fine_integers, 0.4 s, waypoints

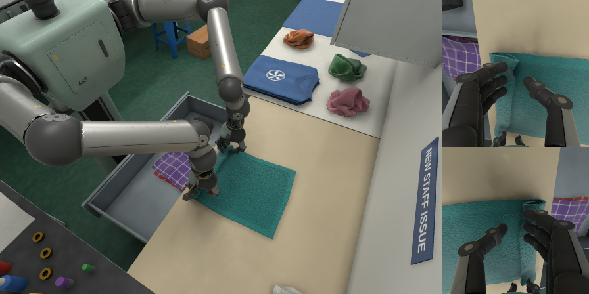R 571 -82 829, -12 2 -99, -99 0 12, 24, tips 0 -22 145, 23 20 147, 0 20 147, -23 20 147. L 568 119 830, -12 -2 -99, 99 0 -12, 25, tips 0 22 145, 23 -20 147, 0 -21 147, -23 -20 147. Base. Camera 832 -357 1592, -32 49 -81, 87 49 -4
57053,-8213,82869,21702,-21742,-1507,2441,0,-2168,14531,2303,2039,14699,0,2042,14679,-2303,2022,14674,56847,11930,82967,-21687,-21667,1506,2479,0,2197,14529,2303,-2037,14678,0,-2052,14664,-2303,-2035,14661,0,0,0

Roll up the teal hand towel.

57167,-8277,84378,21891,-21945,-1106,2534,0,-2180,14526,2303,2055,14694,0,2048,14674,-2303,2062,14685,56920,11933,84444,-21894,-21857,1117,2510,0,2239,14523,2303,-2036,14672,0,-1999,14653,-2303,-2107,14659,-5,1,-1
